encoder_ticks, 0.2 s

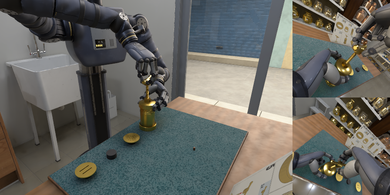R joints 110 28 -107 120 63 -68 85, 486 -19 1009, 2 0 -100, 96 26 2, 17, tips 12 31 124, 24 65 125, 6 62 124, -10 43 56, -22 42 51. L joints 11 27 -38 120 17 -38 88, 485 -12 910, 18 -90 -40, -98 -19 -1, 58, tips 17 -11 124, 24 -85 125, 8 -82 125, -10 -43 56, -22 -42 51. Torso joints 679. Camera 1012 -408 1214, -74 55 -39, 60 80 -1
3297,2364,834,3409,2761,1275,3019,17,12,31,124,24,65,125,6,62,124,-10,43,56,-22,42,51,2168,2357,1616,3415,2236,1616,3047,58,17,-11,124,24,-85,125,8,-82,125,-10,-43,56,-22,-42,51,679

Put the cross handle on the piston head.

3313,2362,832,3410,2777,1276,3019,23,13,27,124,24,68,125,6,65,124,-10,43,56,-21,41,52,2166,2354,1614,3408,2232,1615,3045,43,14,-42,118,21,-66,123,7,-70,123,-10,-44,55,-21,-42,51,679
